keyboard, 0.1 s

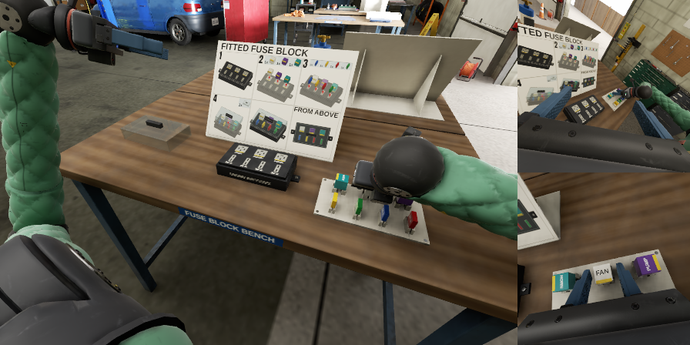R 265 369 398, 23 76 61, 93 0 -36, 45. L -192 103 497, 94 28 19, 27 -28 -92, 110. Camera 408, 0 63 77, 100 0 0

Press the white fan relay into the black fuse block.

R> r1 x40
